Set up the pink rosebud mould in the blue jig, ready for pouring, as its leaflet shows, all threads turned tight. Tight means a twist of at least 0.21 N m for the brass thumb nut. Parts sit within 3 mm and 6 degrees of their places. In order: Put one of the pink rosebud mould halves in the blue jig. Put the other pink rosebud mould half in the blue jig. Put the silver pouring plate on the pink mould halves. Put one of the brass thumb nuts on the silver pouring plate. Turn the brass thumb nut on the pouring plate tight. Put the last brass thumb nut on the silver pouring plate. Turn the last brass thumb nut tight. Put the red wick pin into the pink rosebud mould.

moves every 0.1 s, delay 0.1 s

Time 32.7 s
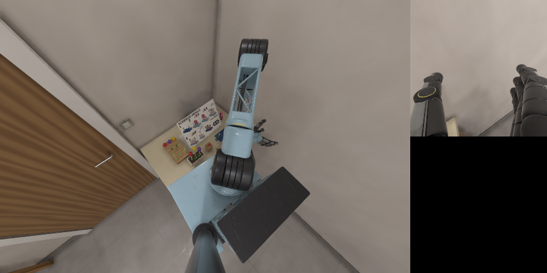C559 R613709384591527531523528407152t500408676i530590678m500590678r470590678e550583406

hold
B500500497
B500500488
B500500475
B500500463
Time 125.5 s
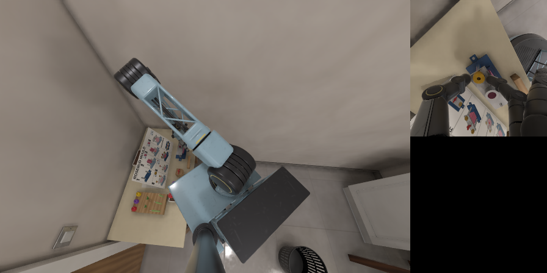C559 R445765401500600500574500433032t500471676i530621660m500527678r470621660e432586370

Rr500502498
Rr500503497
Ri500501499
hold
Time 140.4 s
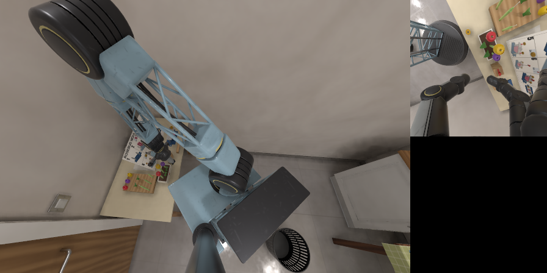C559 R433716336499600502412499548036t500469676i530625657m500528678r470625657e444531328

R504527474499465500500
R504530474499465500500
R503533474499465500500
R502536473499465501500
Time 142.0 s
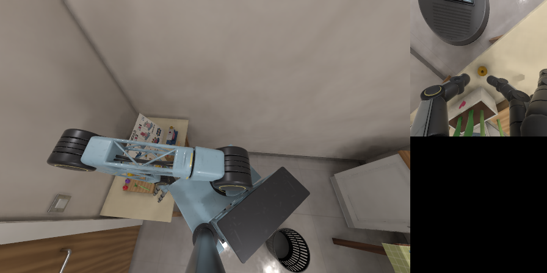C559 R431779305500600500425500434036t500469676i530625657m500528678r470625657e399598299

R500500500
hold
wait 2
R500501500
R499503499
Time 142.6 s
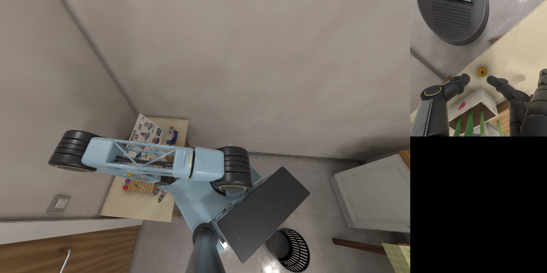C559 R431779306500600500425500434036t500469676i530625657m500528678r470625657e399600299

R499505498
R499505497
R499505497
R498505498500499500500
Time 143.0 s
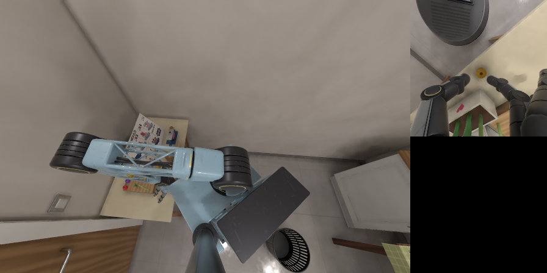C559 R431781305500600500425500434036t500469676i530625657m500528678r470625657e399601298

R498505499
R499505499
R499505498
R499505498
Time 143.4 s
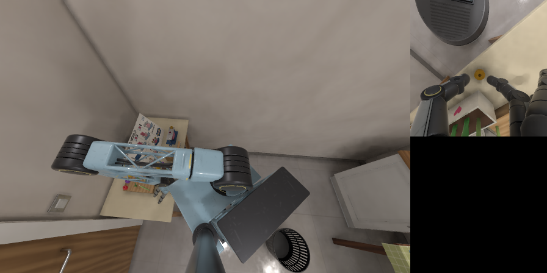C559 R430783304500600500426500433036t500469676i530625657m500528678r470625657e398603297

R500506499
R500506500
R500505500
R500505500
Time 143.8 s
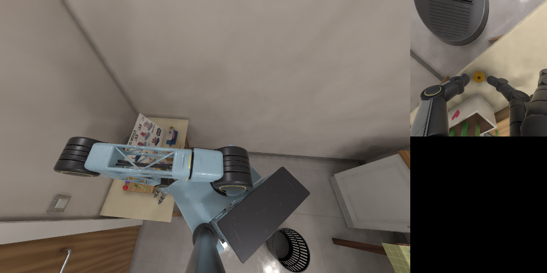C559 R430786303500600500426500433036t500469676i530625657m500528678r470625657e398606296

R500506500
R500506500
R500504500
R500500500
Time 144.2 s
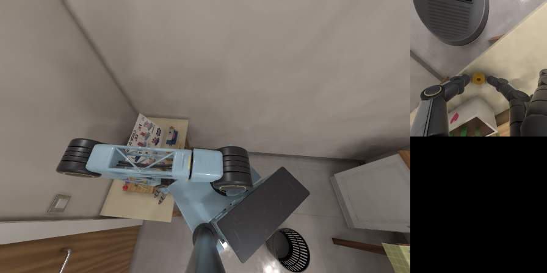C559 R429788303500600500426500433036t500469675i530625657m500528678r470625657e398608296

Rt500500501m500500501
hold
hold
hold
hold
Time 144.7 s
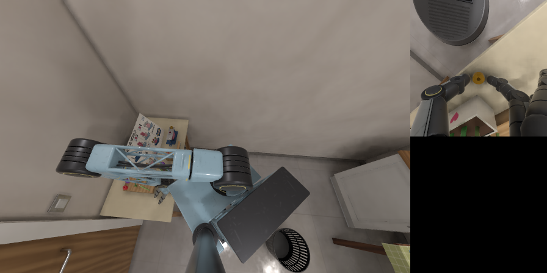C559 R429788303500600500426500433035t500470676i530625657m500528678r470625657e398608296

Rt500502500m500498500
Rt500505500m500494500
hold
Rt500505500m500494500
Rt500505500m500494500
R501500500500500500500t500505500m500498500
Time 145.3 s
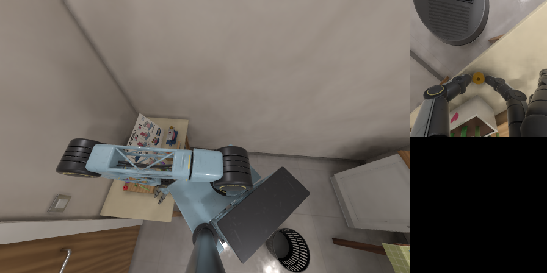C559 R429788303500600500426500433025t500474676i530625657m500522679r470625657e398608296

Rt500502499m500496498r500499501
Rt500505498i500496504m500492497r500496504
R500501500t500507497i500493506m500487495r500493506
Ri500493506r500493506
R500499500t500508498i500492506m500487496r500492506
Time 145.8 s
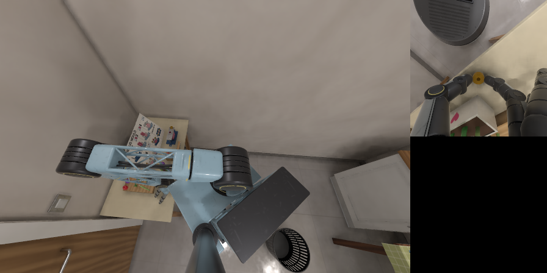C559 R430788304500600500426500433023t500475676i530620661m500522678r470620661e398608296

R500490501500499500500t500505498i500492506m500491497r500492506
R501479502500497500500t500503499i500492506m500494498r500492506
R504465507500491500500i500492505r500492505
R508457513500484500500i500496503r500496502
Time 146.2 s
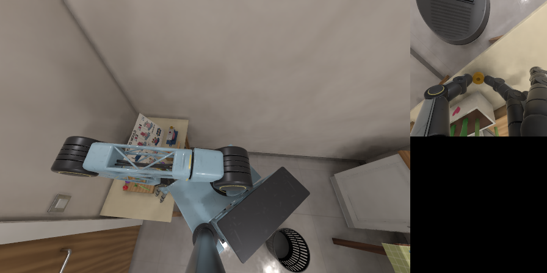C559 R430782304500600500428500431024t500475676i530611668m500522678r470611668e398604296

R511458521500475500500t500504499i500498501
R515466526500468500500t500505499i500497501m500492498r500497502
R516475529500464499500t500506498i500498501m500491497r500494503
R516482529500463499500i500494503m500490497r500492504
